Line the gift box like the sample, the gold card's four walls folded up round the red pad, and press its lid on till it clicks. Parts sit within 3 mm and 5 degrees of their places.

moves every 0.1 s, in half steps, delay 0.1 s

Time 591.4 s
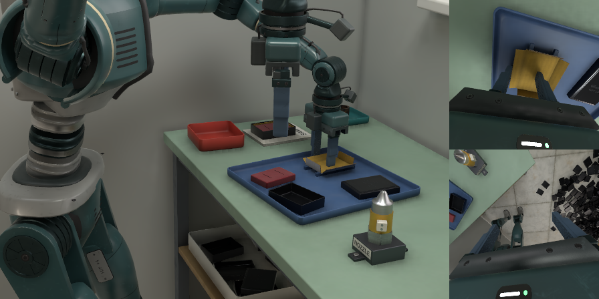C520 R520586513500600500494500400110e457513478 L558659661495600509549510414047e505569692

L499520498522500514500
L499522498516500510493
L499522498512500507500
L498522501510500506509
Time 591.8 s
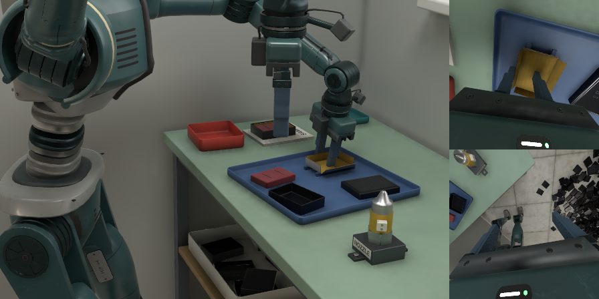C520 R520586513500600500494500400110e457513478 L559659659489597520548523415038e509570685

L495526504498500501500e501504497
L495528507486500494513
L490526512486500494500
L489518510491500495500
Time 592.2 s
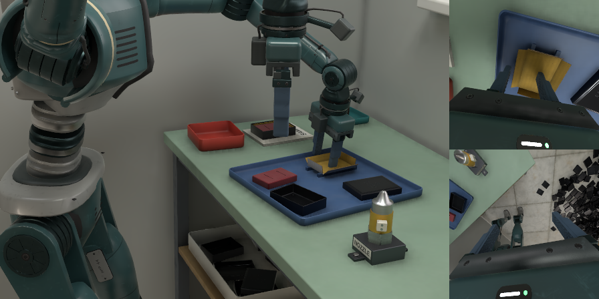C520 R520586513500600500494500400110e457513478 L559659660494599512549514414054e507569689

L490492507492500497500
L487466502492500497522
L466462476491496495500
L434478452494492496500
